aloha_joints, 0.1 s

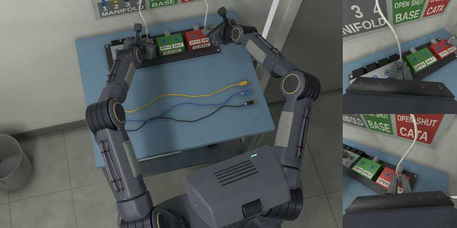R joints 15 62 23 57 -14 25 141, 773 -173 76, 63 38 -67, 51 -86 0, 12. L joints -2 63 8 60 -7 16 152, 769 62 78, 65 -37 -66, -49 -87 0, 12. Torso joints 529. Base. Camera -170 176 1543, 39 -9 -92, -21 -98 0
[-0.036, 1.099, 0.135, 1.040, -0.118, 0.287, 2.644, 0.11, 0.266, 1.078, 0.397, 0.997, -0.237, 0.432, 2.462, 0.11, 0.529, 0.000, 0.000, 0.000]

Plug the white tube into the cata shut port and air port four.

[-0.029, 1.116, 0.137, 1.037, -0.116, 0.279, 2.636, 0.00, 0.272, 1.097, 0.398, 0.993, -0.236, 0.419, 2.451, 0.00, 0.529, 0.000, 0.000, 0.001]
